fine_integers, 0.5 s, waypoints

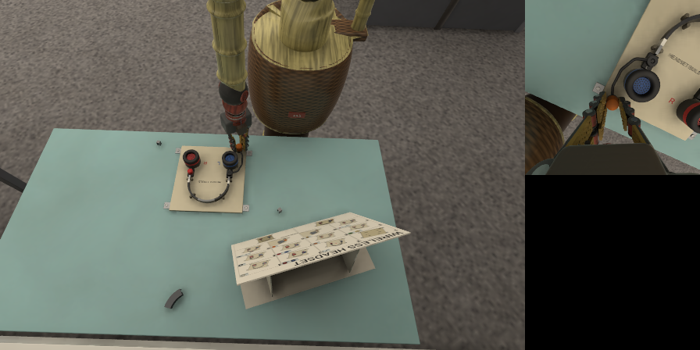R 289 -208 46, 0 0 -100, 50 -86 0, 24. Base. Camera 851 -122 887, -47 1 -88, -3 100 2
28938,-20766,4572,30303,8173,-13,2377,0,0,0

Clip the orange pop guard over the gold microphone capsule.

29004,-20791,4833,30324,8170,-39,35,19,2,0
